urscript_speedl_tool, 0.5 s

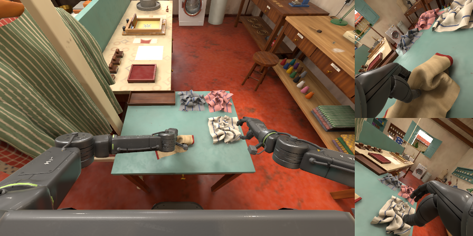R 262 496 290, -18 94 30, 0 -31 95, 40, tips 13 13 105, 20 65 106, 5 66 105, -8 34 55, -18 33 50. L -17 677 335, 0 100 0, -14 0 -99, 4, tips 13 -29 104, 19 -45 105, 6 -46 105, -8 -35 49, -18 -34 44. Base. Head 0 54. Camera 1498, 0 81 58, 100 0 0

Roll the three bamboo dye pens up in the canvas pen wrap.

speedl(in_tool([0.000, 0.000, 0.000, 0.00, 0.00, 0.00]), a=5) # right
rq_move(129) # right
set_thumb([0.000, 0.000, 0.000]) # right
set_index([0.000, 0.000, 0.000]) # right
set_middle([0.000, 0.000, 0.000]) # right
set_ring([0.000, 0.000, 0.000]) # right
set_little([0.000, 0.000, 0.000]) # right
speedl(in_tool([0.000, 0.000, 0.000, 0.00, 0.00, 0.00]), a=5) # left
rq_move(191) # left
set_thumb([-0.003, 0.028, 0.006]) # left
set_index([0.000, -0.025, 0.001]) # left
set_middle([0.000, -0.027, 0.004]) # left
set_ring([0.000, 0.002, 0.006]) # left
set_little([-0.001, 0.002, 0.010]) # left
set_base([0.000, 0.000, 0.000])
set_head([0.00, 0.00])
